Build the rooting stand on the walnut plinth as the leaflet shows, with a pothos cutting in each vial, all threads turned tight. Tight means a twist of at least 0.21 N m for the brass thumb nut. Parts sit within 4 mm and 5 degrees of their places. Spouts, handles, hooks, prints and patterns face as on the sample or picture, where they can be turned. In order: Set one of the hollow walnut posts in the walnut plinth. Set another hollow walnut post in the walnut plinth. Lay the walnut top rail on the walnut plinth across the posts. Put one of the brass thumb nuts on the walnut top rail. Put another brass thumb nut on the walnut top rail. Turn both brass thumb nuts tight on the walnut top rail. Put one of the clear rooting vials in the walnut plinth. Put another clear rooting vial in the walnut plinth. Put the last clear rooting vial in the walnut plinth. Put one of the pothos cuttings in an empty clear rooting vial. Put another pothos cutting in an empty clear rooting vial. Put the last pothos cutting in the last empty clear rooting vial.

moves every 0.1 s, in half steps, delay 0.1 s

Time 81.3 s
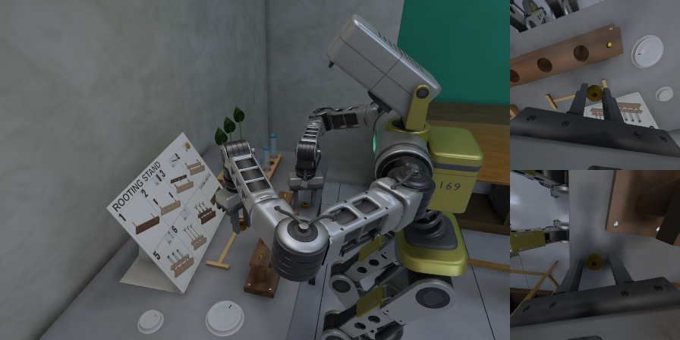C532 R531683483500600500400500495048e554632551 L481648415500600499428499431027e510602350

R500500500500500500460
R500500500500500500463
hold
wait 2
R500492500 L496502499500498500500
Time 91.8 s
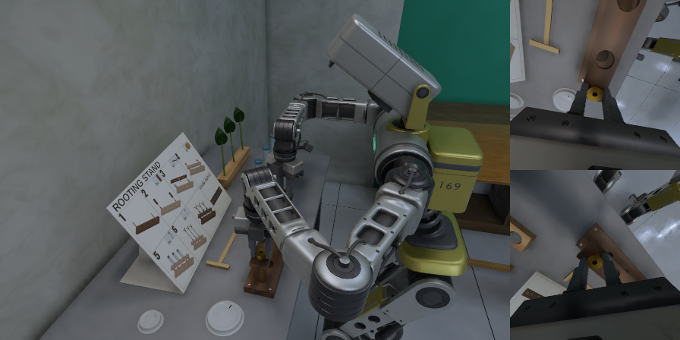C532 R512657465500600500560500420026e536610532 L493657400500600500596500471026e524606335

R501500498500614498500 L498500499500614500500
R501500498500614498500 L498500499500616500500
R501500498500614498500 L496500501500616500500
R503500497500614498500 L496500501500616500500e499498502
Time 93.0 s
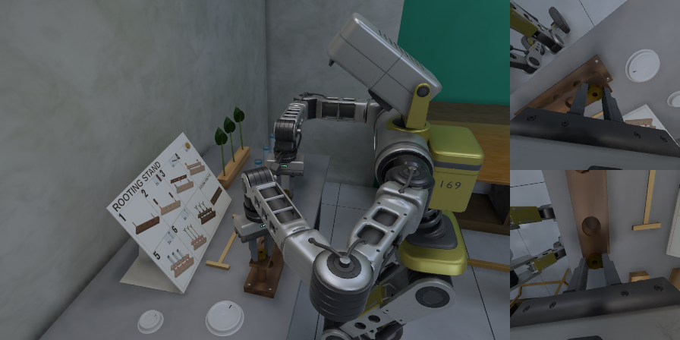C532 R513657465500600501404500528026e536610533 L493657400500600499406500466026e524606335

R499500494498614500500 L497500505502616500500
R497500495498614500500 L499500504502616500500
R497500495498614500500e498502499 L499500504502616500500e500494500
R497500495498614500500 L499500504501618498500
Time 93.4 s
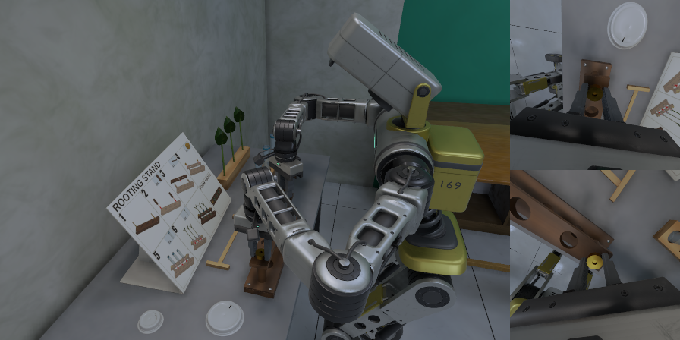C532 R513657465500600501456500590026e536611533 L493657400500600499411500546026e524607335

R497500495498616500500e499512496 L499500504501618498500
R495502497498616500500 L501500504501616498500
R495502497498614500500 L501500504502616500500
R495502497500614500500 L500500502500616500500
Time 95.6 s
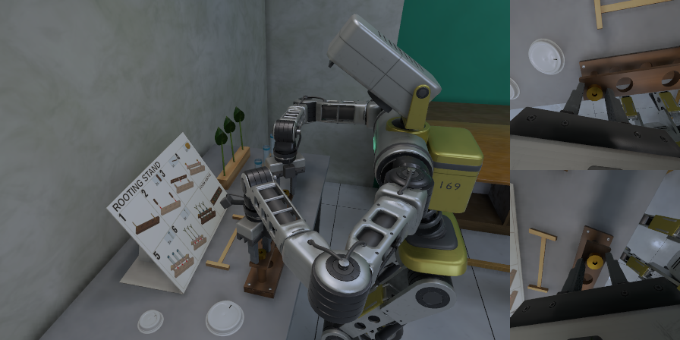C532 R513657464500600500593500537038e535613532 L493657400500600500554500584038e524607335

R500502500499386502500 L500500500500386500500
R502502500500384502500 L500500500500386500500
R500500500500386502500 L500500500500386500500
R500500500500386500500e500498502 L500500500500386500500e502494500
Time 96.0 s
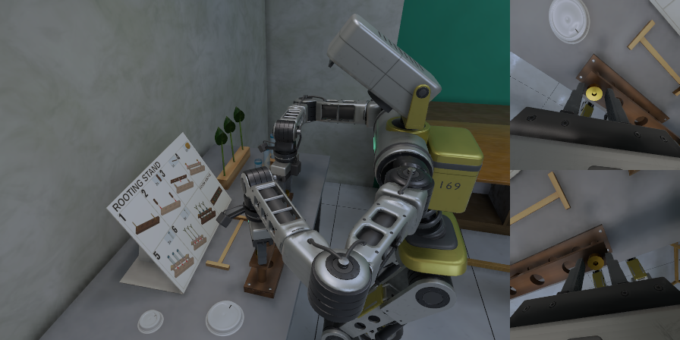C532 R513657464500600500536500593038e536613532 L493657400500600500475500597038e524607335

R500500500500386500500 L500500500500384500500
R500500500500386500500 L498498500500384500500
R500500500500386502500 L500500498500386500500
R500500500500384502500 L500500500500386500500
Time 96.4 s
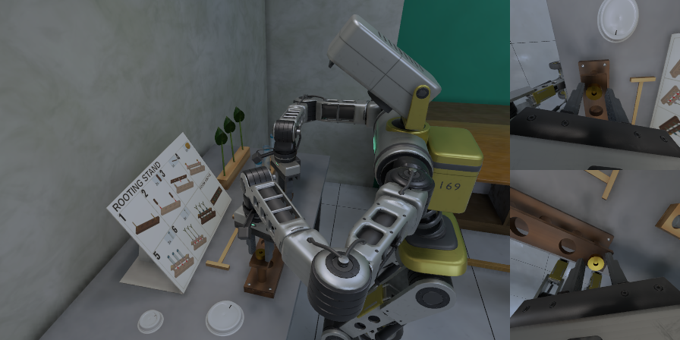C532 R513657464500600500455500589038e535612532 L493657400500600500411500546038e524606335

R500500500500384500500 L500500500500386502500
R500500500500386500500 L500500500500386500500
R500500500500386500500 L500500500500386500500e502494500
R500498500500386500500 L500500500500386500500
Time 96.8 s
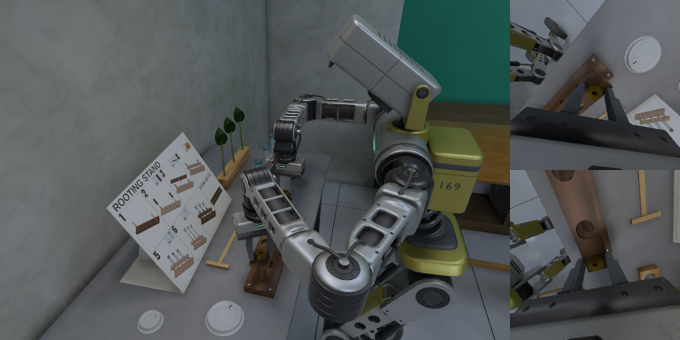C532 R513657464500600500404500526038e535612532 L493657400500600500406500465038e524607335

R500500500500386500500 L500500500500386500500
R500500500500386500500 L500500500500384500500
R500500500498384500500 L500500500500384500500
R500500500498384500500 L500500500500386500500
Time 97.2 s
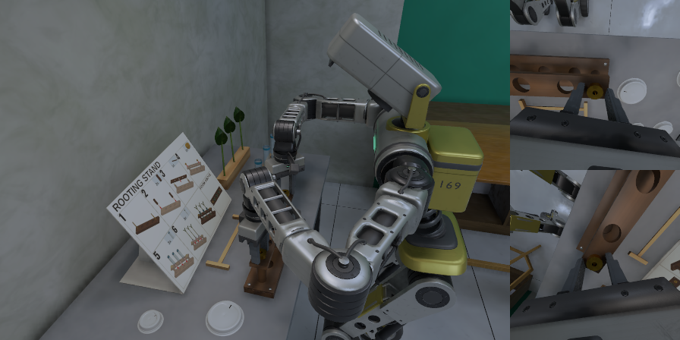C532 R513657464500600500416500446038e535611532 L493657400500600500464500407038e524606335

R500500500500386500500e501500504 L500500498500386500500e500494500
R500500500500386502500 L500500498500386500500
R500500500500386502500 L500498500500386500500
R500500500500386502500 L500498500500386500500
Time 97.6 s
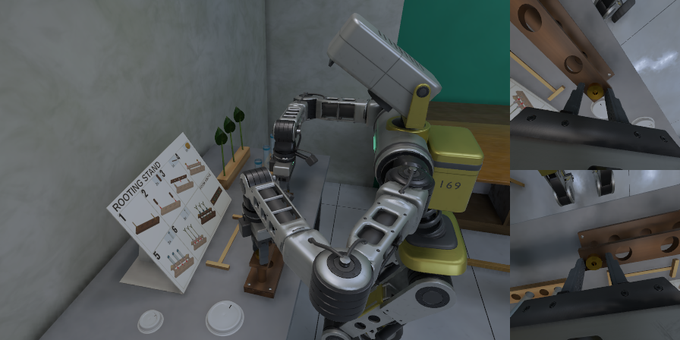C532 R513657464500600500484500401038e536611533 L493657400500600500544500410038e524606335

R500500500500386500500 L500500500500386500500
R500500500500386500500 L500502500500386500500
R500500500500390500500e498498500 L500500500500390500500e499494502
R500500500500402502500 L500498500500402500500
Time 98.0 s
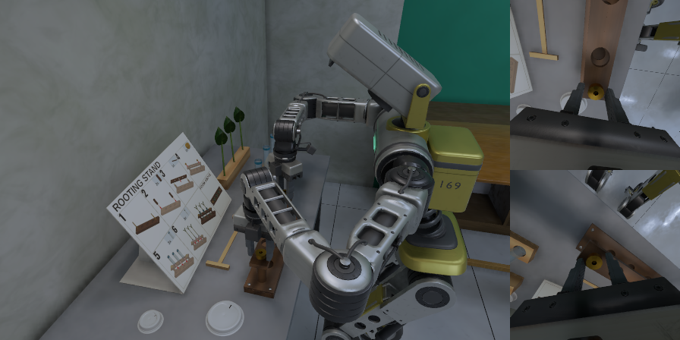C532 R513657464500600500562500421038e536610533 L493657400500600500596500472038e524606335

R500500500500440502500 L498498500500438500500
R500498500500476500500 L500500500
hold
R500502500500500500462 L500500500500500500462
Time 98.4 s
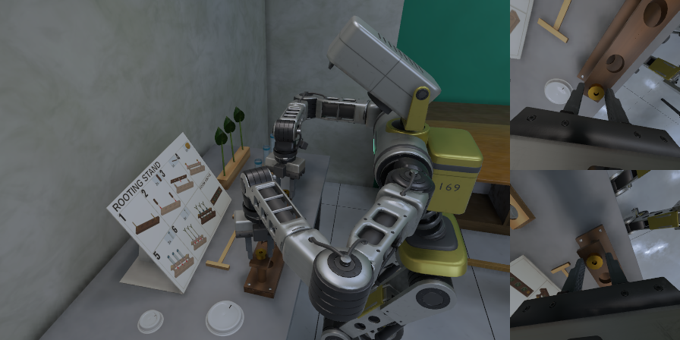C532 R513657464500600500586500449038e536610533 L493657400500600500600500509038e524606335

R500500500500502500500
R500500500
L496500499500500500500
R500500500500506500500 L496500499500506500500
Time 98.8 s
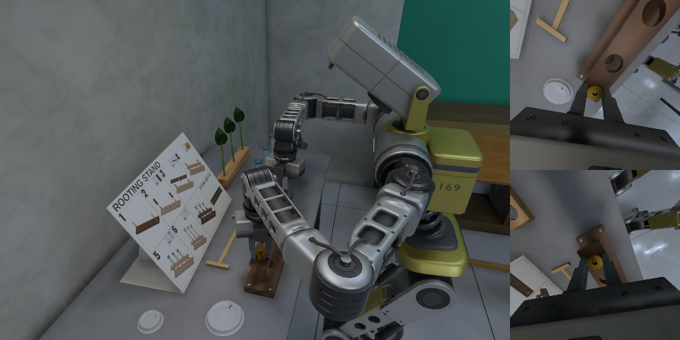C532 R513657464500600500586500449026e536610533 L493657400500600500600500509026e524606335

R500500500500542500500 L496500499500542500500
R500500500500580498500 L496500499500580500500
R502500500500602498500 L496500499500604500500
R501500498500610498500 L496500499500612502500
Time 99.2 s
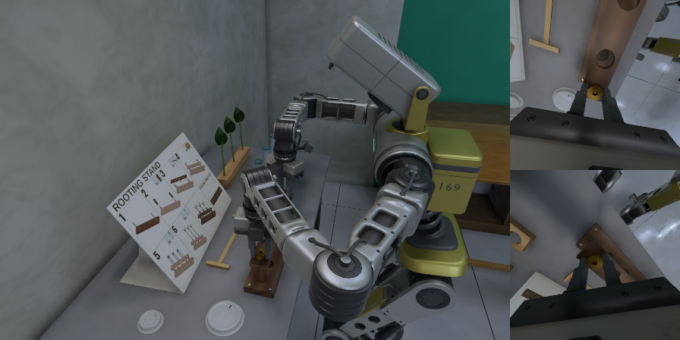C532 R513657465500600500560500420026e536610533 L493657400501600500596500471026e524606335

R501500498500614498500 L496500499500616502500e500498500
R501500498500614498500 L496500499500616500500
R501500498500614498500e500508498 L496500501500616502500
R501500498498616499500 L496500501500616502500
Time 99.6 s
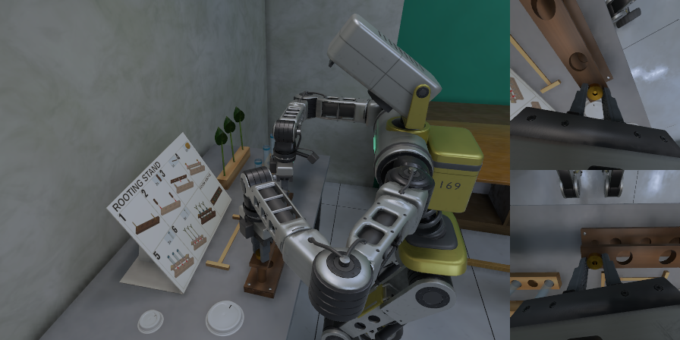C532 R512657465499600500482500402026e536609533 L493657400501600500544500410026e524606335

R501500496498616499500 L496500499500616500500
R501500496498614499500 L496500499500616500500e502496500
R501500496498614499500 L496500499502616500500
R501500494498614499500 L496500501502616500500
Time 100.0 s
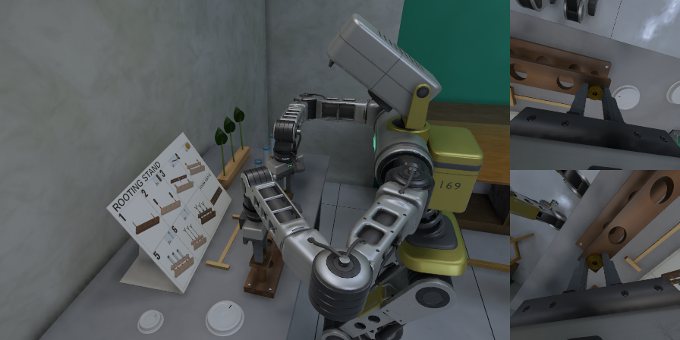C532 R513657465500600501415500448026e536611533 L493657400500600499463500407026e524606335

R501500494498614500500 L496500501502616501500
R501500494498614500500 L496500501502618501500
R499500494498614499500 L496500501502618500500
R499500494498614500500e500504500 L496500499502616500500e500496500
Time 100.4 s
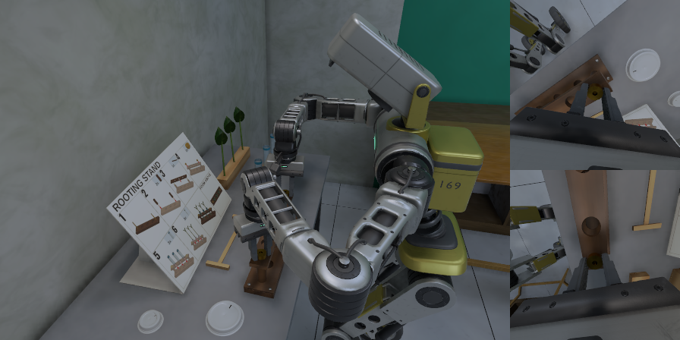C532 R513657465500600501404500528026e536611533 L493657400500600499406500466026e524606335

R499500494498616500500 L496500499502616500500
R497500495498616500500 L496500499500616500500
R497500495498614500500 L496500499500616500500
R497500495498614500500 L496500499500616500500
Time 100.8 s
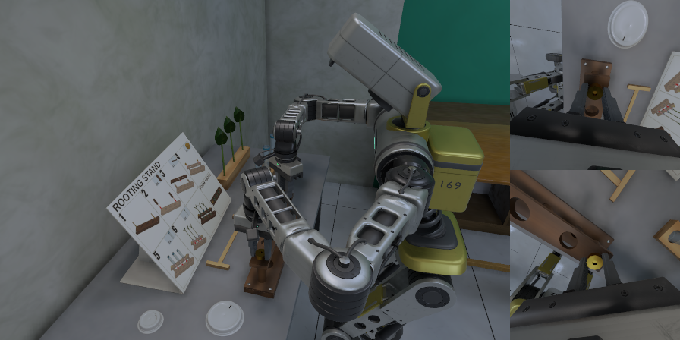C532 R513657465500600501457500590026e536612532 L493657400500600500412500547026e524606335

R497500495498614500500 L496500499500616500500
R497500497498614500500e500504502 L496500499500616500500e500496500
R497500497498616500500 L496500499500616500500
R495500497498616500500 L496500499500616500500
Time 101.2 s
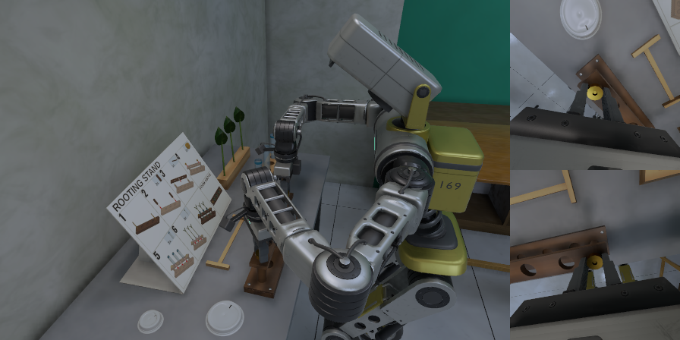C532 R513657465500600500537500593026e536613532 L493657400500600500475500597026e524606335

R497500497500614500500 L496500499500616500500
R498500499500614500500 L496500499500616500500
R498500499498610500500 L496500499500612500500e500498502
R498500499500598500500 L496500499500600500500
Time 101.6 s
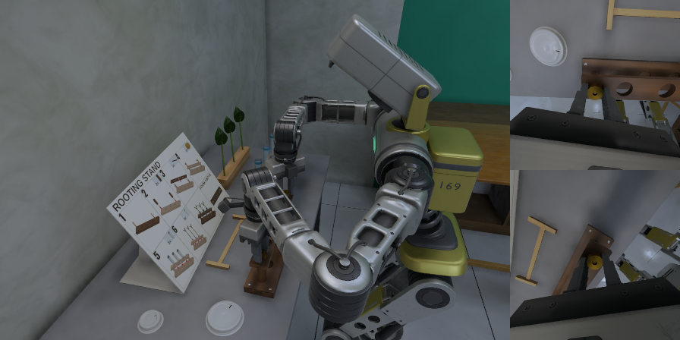C532 R513657464500600500594500535026e535613532 L493657400500600500555500584026e524607335

R498500499500562500500 L496500499500562500500
L496500499500524500500
hold
hold
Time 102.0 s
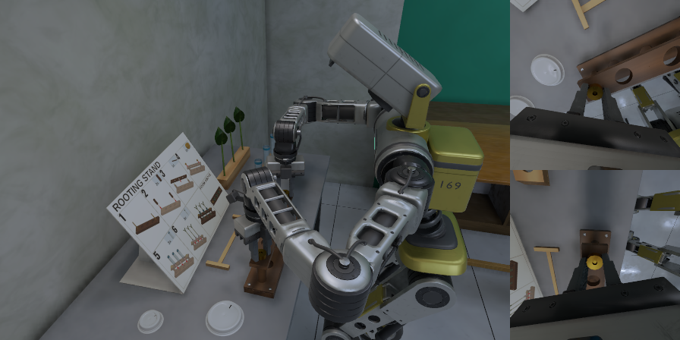C532 R513657464500600500600500498026e535613532 L493657400500600500582500558026e524607335

R500500500498500500512 L496500501500500500512
hold
hold
R500500500
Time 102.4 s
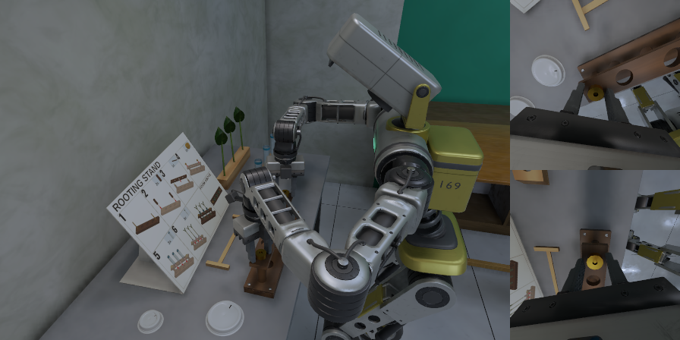C532 R513657464500600499600500498038e536614532 L493657400500600500582500558038e524607335

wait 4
L501500498
hold
hold
hold
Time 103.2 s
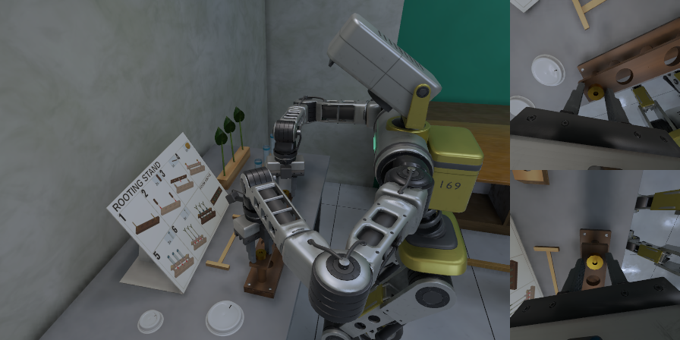C532 R513657464500600499600500498038e536614532 L493657400500600500582500558038e524607335

R500500500500458500500 L500500500500460500500
R500500500500416500500 L500500500500418500500
R500500500500394500500 L500500500500394500500
R500500500500390502500e500498502 L500500500500388500500e502494500
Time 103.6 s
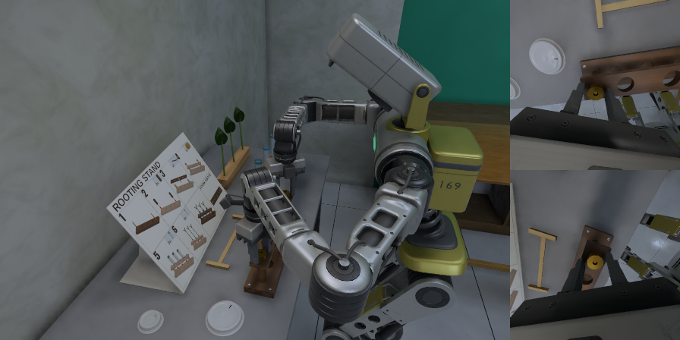C532 R513657464500600499593500537038e536613532 L493657400500600500554500584038e524607335

R500500500500386502500 L500500500500386500500
R500500500500386502500 L500500500500386500500
R498500500500386500500 L500500500500386500500
R500500500500386500500 L500500500500386500500
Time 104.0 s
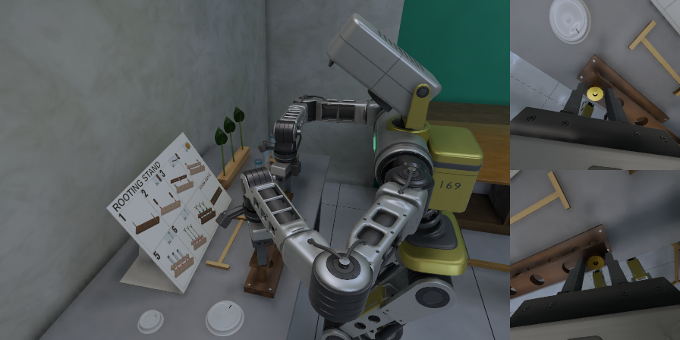C532 R513657464500600500536500593038e536613532 L493657400500600500474500597038e524606335

R500500500500386500500 L500500500500386500500
R500500500500384502500e500498502 L500500500500386500500e502494500
R500500500500384502500 L500500500500384500500
R500500500500386500500 L500500500500384500500
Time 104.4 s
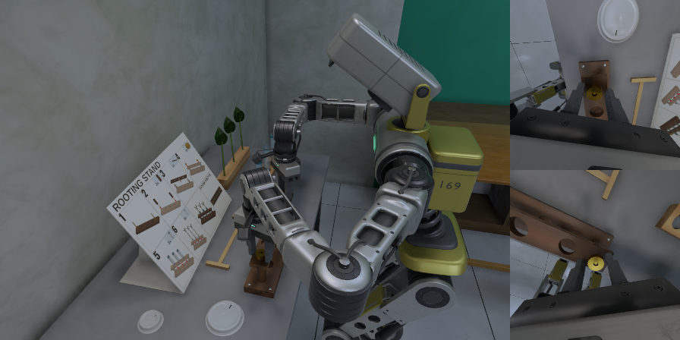C532 R513657464500600500455500589038e535612532 L493657400500600500411500546038e524606335

R500500500500386500500 L500500500500386500500
R500500500498386500500 L500500500498386500500
R500500500500386500500 L500500500498386500500
R500500500500386500500 L500500502500386500500
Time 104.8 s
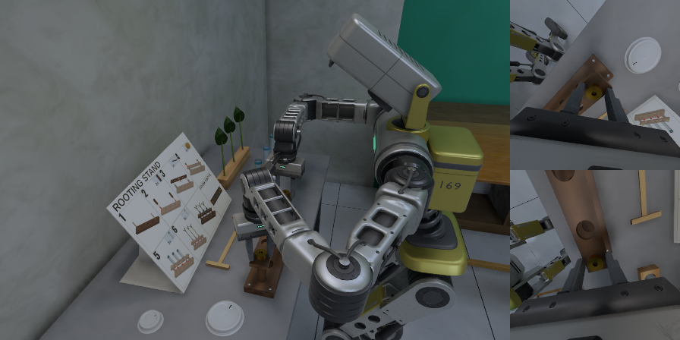C532 R513657464500600500404500526038e536611532 L493657400500600500406500465038e524607335

R500500500500386500500e500498502 L500500500500386502500e502492500
R500500500500386500500 L500500500500386500500
R500500500500384502500 L500500500500386500500
R500500500500384502500 L500500500500384500500
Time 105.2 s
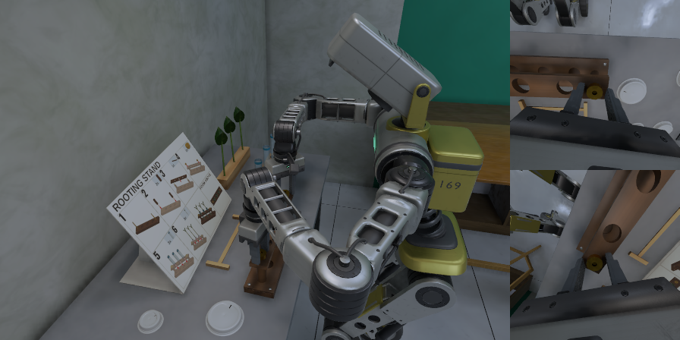C532 R513657464500600500416500446038e535611532 L493657400500600500463500407038e524606335

R500500500500386500500 L500500500500384500500
R500500500500386500500 L500500500500386500500
R500500500500386500500e500498502 L500500500500386500500e500494500
R500500500500386500500 L500500500500386500500
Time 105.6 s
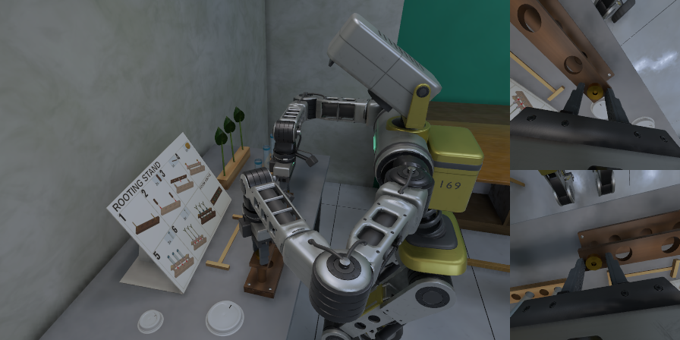C532 R513657464500600500484500401038e535610532 L493657400500600500544500410038e524606335

R500500500500386500500 L500500500500386500500
R500500500500386500500 L500500500500386500500
R500500500500390500500 L500500500500390500500
R500500500500402500500 L500500500500402500500
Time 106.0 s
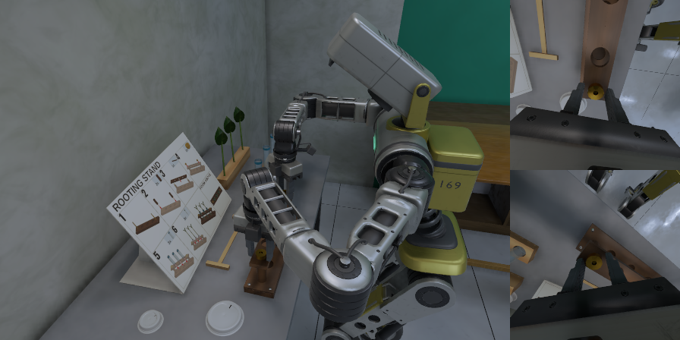C532 R513657464500600500562500421038e536610532 L493657400500600500596500472038e524606335

R500500500500438500500 L500500500500438500500
hold
hold
R500500500500500500462 L500500500500500500462
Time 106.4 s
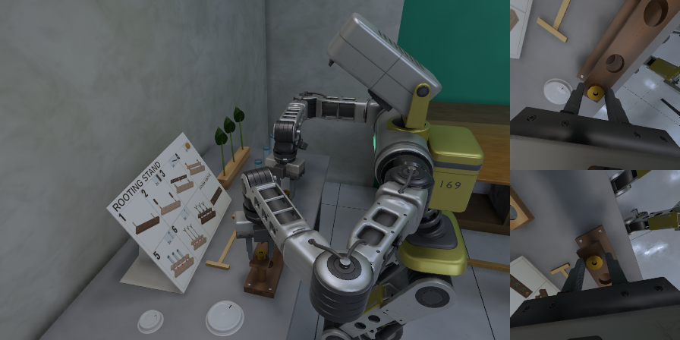C532 R513657464500600500586500449038e535610532 L493657400500600500600500509038e524606335

hold
hold
hold
R500500500500508500500 L498500500500508500500
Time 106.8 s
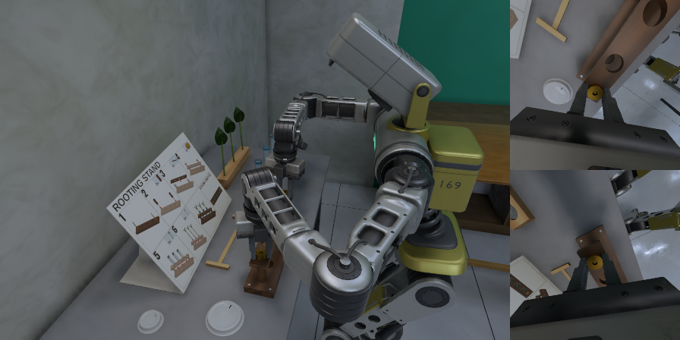C532 R513657465500600500586500449026e535610532 L493657400500600500600500509026e524606335

R500500500500542500500 L498500500500542500500
R500500500500580500500e500500502 L498500500500580500500e500494500
R500500498500602500500 L498500500500604500500
R501500498500610500500 L498500500500612500500
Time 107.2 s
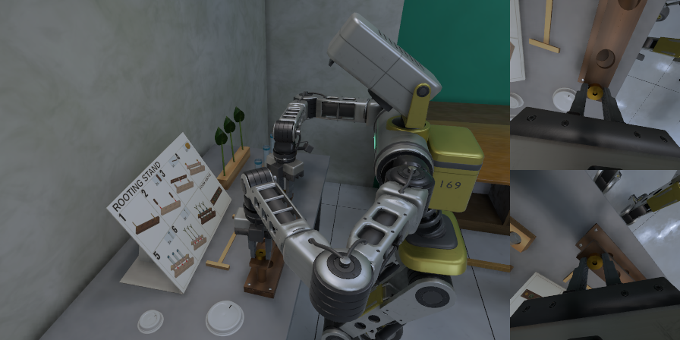C532 R513657465500600500560500420026e536610533 L493657400500600500596500471026e524606335

R501500498500614500500 L498500500500614500500
R501500498500616500500 L498500500500616500500
R501500498500614500500 L498500500500616500500
R501500498500614500500e498500499 L498500500500616500500e500496500
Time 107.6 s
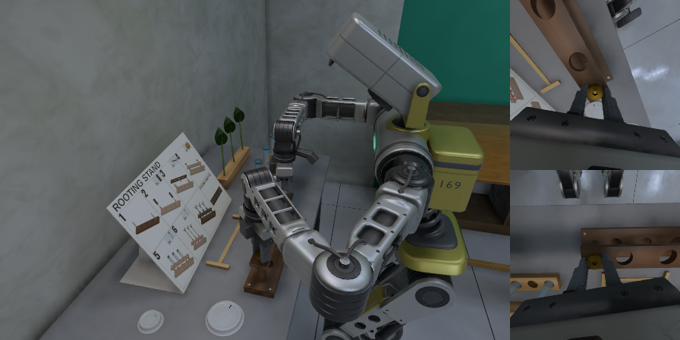C532 R512657465500600500481500402026e536610533 L493657400500600500543500410026e524606335

R501500496500614498500 L498500500500616500500
R501500496500614498500e500510500 L498500500500616500500
R501500496498614500500 L498500499500616500500
R501500494500614500500 L498500499500616500500
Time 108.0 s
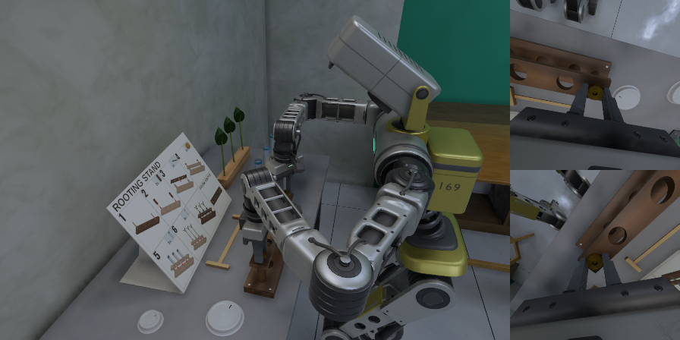C532 R513657465500600500415500448026e536611533 L493657400500600500462500407026e524606335

R501500494500614500500 L498500499500616500500
R501500494498616500500 L498500499500616500500
R499500494498616500500 L498500499500616500500
R499500494498614500500 L498500499500616500500
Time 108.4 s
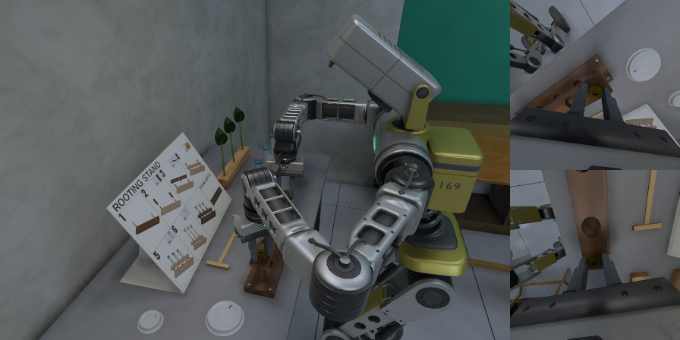C532 R513657465500600501404500529026e536611532 L493657400500600500406500466026e524606335

R499500494498614500500 L498500499500616500500
R497500495498614500500e500504500 L498500499500616500500e500494500
R497500495498614500500 L498500499500616500500
R497500495498614500500 L498500499500616500500
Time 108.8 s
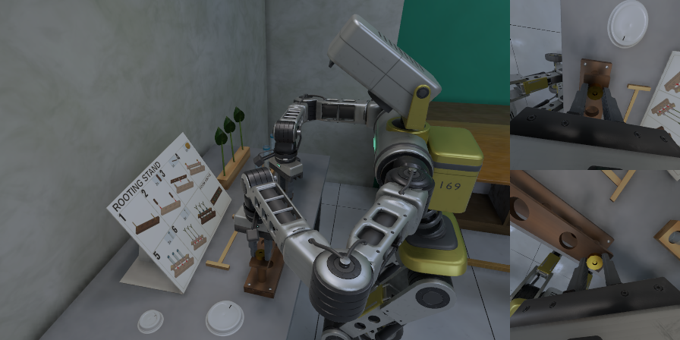C532 R513658465500600501456500590026e536612532 L493657400500600500412500547026e524606335

R497500495498616500500 L498500499500616500500
R497500497498616500500 L498500499500616500500
R497500497498614500500 L498500499500614500500
R497500497500614500500 L498500499500614500500
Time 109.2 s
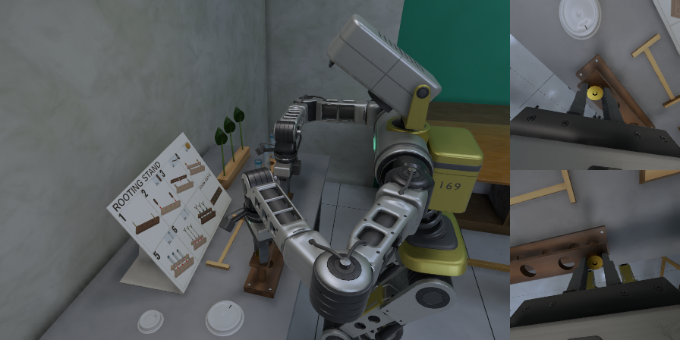C532 R513658465500600500538500593026e536613532 L493657400500600500476500597026e524607335

R497500497500614500500e500502500 L498500499500616500500e500494500
R498500499500614500500 L498500499500616500500
R498500499500610500500 L498500499500610500500
R498500499500598500500 L498500499500598500500
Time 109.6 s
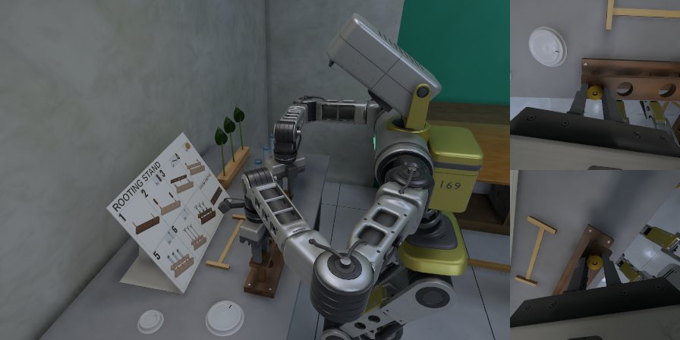C532 R513658464500600500594500535026e536613532 L493657400500600500555500583026e524606335

R498500499500562500500 L498500499500562500500
L498500499500524500500
R500500500500504500500
hold
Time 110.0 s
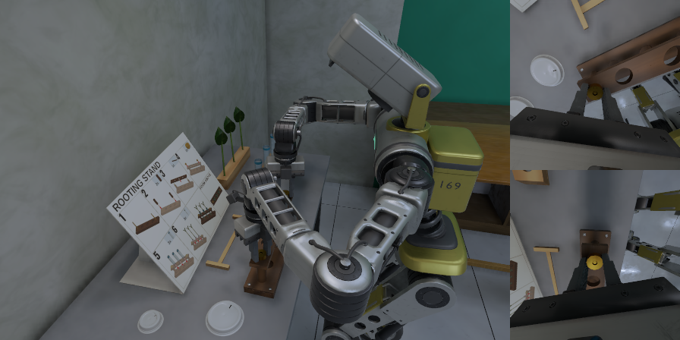C532 R513658464500600500600500498026e536614532 L493657400500600500582500558026e524607335

hold
R500500500500500500512 L498500500500500500512
hold
hold
hold
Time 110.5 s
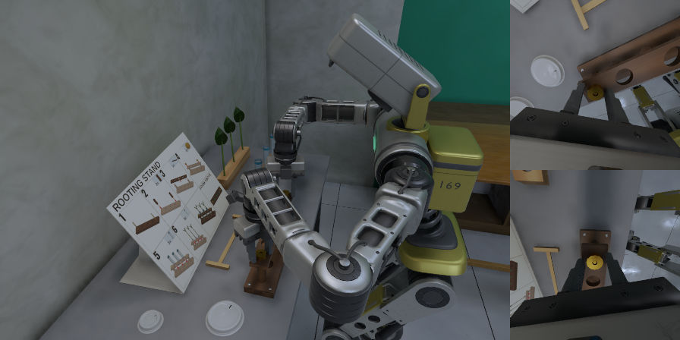C532 R513658464500600500600500498038e536614532 L493657400500600500582500558038e524607335

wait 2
R498500500500464500500 L500500500500464500500
R500500500500426500500 L500500500500428500500
R500500500500402500500 L500500500500404500500
R500500500500392500500e500498502 L500500500500392500500e500494500
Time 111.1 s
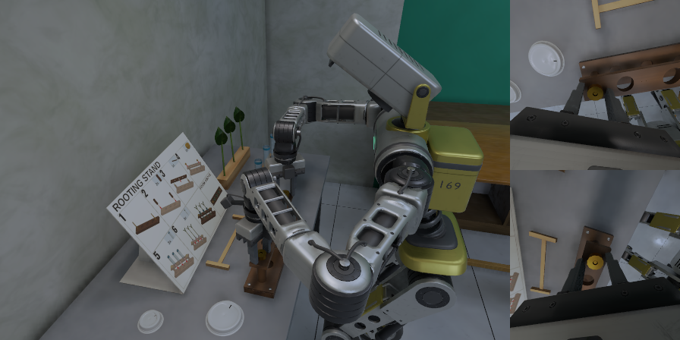C532 R513658464500600500595500532038e536613532 L493657400500600500558500581038e524607335

R500500500500388500500 L500500500500386500500
R500500500500386500500 L500500500500386500500
R500500498500386502500 L500502500500386500500
R500500500499386502500 L500500500500386500500
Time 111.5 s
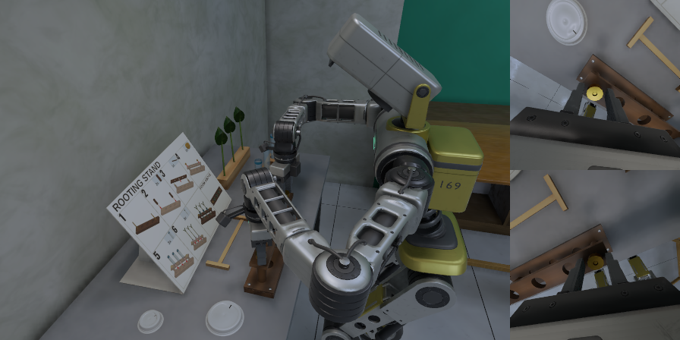C532 R513658464500600500541500591038e536613532 L493657400500600500480500598038e524606335

R500500500498386500500 L500500500500386500500
R500500500500384500500e501498504 L500500500500384500500e502494500
R500500498500384502500 L500500498500384500500
R500500500500386502500 L500498498500386500500
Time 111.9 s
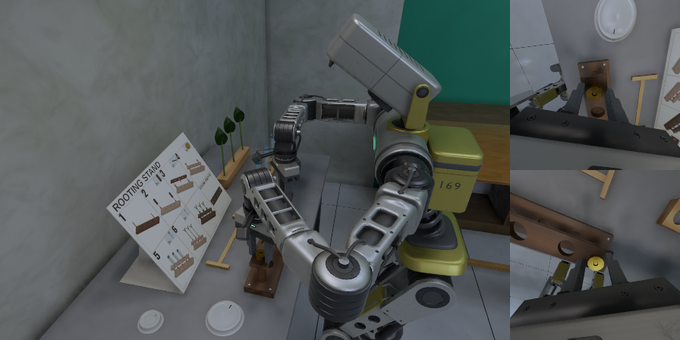C532 R513658464500600500459500591038e536612532 L493658400500600500414500550038e524606335

R500500500500386500500 L500500500500386500500
R500500500500386500500 L500500502500386500500
R500500500500386500500 L500500500500386500500
R500500500500386500500 L500500500500386500500e504496499
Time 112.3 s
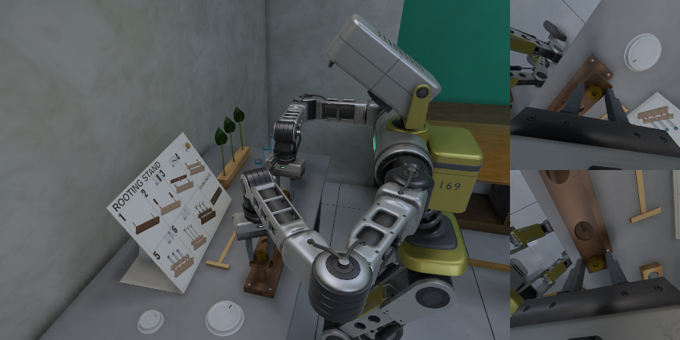C532 R513658464500600500405500532038e536611532 L493657400500600500405500470038e524607335

R500500500500386500500 L500500500500386500500
R500500500500384502500 L500500500500386500500
R500500500500384502500 L500502500500384500500
R500500500500386500500 L500500500500384500500
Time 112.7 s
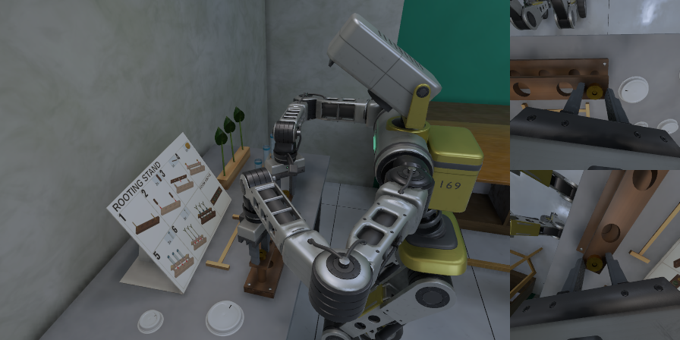C532 R513658464500600500413500450038e535611532 L493657400500600500458500409038e524606335

R500500500500386500500e500500502 L500500500500386500500e500494500
R500500500500386500500 L500500500498386500500
R500500500500386500500 L500500500498386500500
R500500500500388500500 L500500500500388500500
